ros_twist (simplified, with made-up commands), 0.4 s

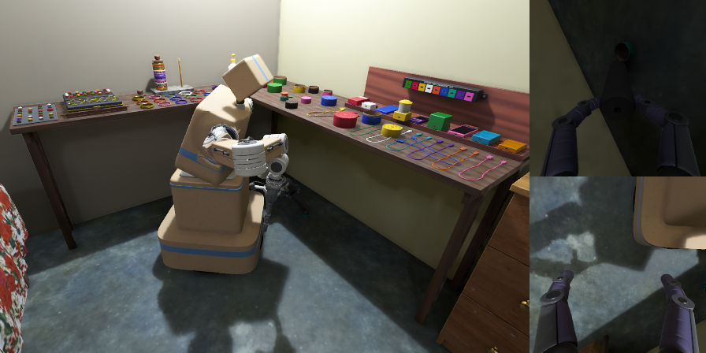R 299 -339 457, -14 0 -99, 0 100 0, 126, tips 0 -74 146, 0 74 147. L 430 327 142, 55 27 -79, -77 -21 -60, 42, tips 0 30 146, 0 -29 146. Base. Camera 352 -1247 1142, -6 87 -49, 100 9 3

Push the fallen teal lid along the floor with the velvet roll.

right_twist: {linear: {x: 0.000, y: -0.001, z: -0.001}, angular: {x: 0.00, y: 0.00, z: 0.00}}
right_gripper: {position: 0.126}
right_thumb: {thumb_x: 0.000, thumb_y: 0.000, thumb_z: 0.000}
right_index: {index_x: 0.000, index_y: 0.000, index_z: 0.000}
left_twist: {linear: {x: 0.007, y: -0.076, z: -0.001}, angular: {x: 0.00, y: 0.00, z: 0.00}}
left_gripper: {position: 0.028}
left_thumb: {thumb_x: 0.000, thumb_y: 0.000, thumb_z: 0.000}
left_index: {index_x: 0.000, index_y: 0.000, index_z: 0.000}
cmd_vel: {linear: {x: 0.000, y: 0.000}, angular: {z: 0.000}}
